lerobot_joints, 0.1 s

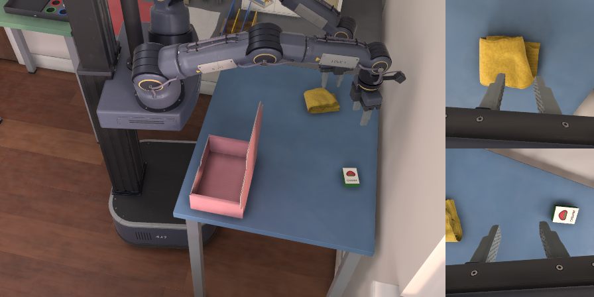R joints -2 68 -1 33 -20 78 -8, 690 -210 172, 3 0 -100, 22 -97 0, 54. L joints -26 77 -21 44 2 67 117, 632 1 101, 0 0 -100, 99 14 0, 40. Torso joints 558. Base. Camera 314 -1235 1257, -3 63 -78, 100 5 0
{"right_j1.pos": -1.7, "right_j2.pos": 67.8, "right_j3.pos": -0.9, "right_j4.pos": 33.4, "right_j5.pos": -19.6, "right_j6.pos": 77.9, "right_j7.pos": -7.9, "right_grip.pos": 49, "left_j1.pos": -25.5, "left_j2.pos": 77.2, "left_j3.pos": -20.8, "left_j4.pos": 43.7, "left_j5.pos": 1.5, "left_j6.pos": 66.8, "left_j7.pos": 117.0, "left_grip.pos": 36, "t1.pos": 558.1, "forward.pos": 0.0, "left.pos": 0.0, "turn_left.pos": 0.0}

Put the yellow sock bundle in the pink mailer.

{"right_j1.pos": -1.7, "right_j2.pos": 67.8, "right_j3.pos": -0.9, "right_j4.pos": 33.3, "right_j5.pos": -19.6, "right_j6.pos": 77.9, "right_j7.pos": -8.0, "right_grip.pos": 49, "left_j1.pos": -26.1, "left_j2.pos": 75.9, "left_j3.pos": -20.9, "left_j4.pos": 44.1, "left_j5.pos": 1.5, "left_j6.pos": 68.1, "left_j7.pos": 117.0, "left_grip.pos": 36, "t1.pos": 558.1, "forward.pos": -0.1, "left.pos": 0.0, "turn_left.pos": 0.0}
